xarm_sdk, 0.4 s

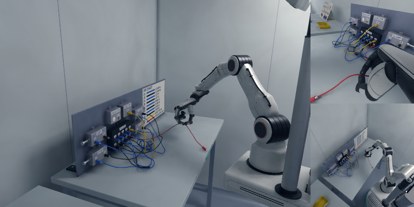R 585 -116 955, -28 38 -88, 63 76 12, 0, tips 26 55 155, 27 74 157, 9 64 89, -14 61 80, -31 60 72. Base. Camera -175 1068 1471, 62 -74 -26, -76 -64 1
arm.set_servo_cartesian([585.3, -115.5, 954.8, 171.9, -27.1, 144.1])
arm.set_gripper_position(0)
arm.move_thumb(25.7, 54.8, 154.6)
arm.move_index(26.6, 73.5, 156.7)
arm.move_middle(9.1, 64.1, 89.0)
arm.move_ring(-14.3, 60.9, 79.7)
arm.move_little(-31.0, 59.7, 72.3)
base.move(0.0, 0.0, 0.0)

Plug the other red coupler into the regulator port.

arm.set_servo_cartesian([627.3, -139.7, 892.4, 175.2, -28.3, 141.9])
arm.set_gripper_position(2)
arm.move_thumb(24.7, 60.6, 151.8)
arm.move_index(27.8, 67.9, 154.0)
arm.move_middle(8.9, 64.2, 89.6)
arm.move_ring(-14.6, 60.7, 79.4)
arm.move_little(-30.3, 59.7, 72.2)
base.move(-0.1, 0.0, 0.0)
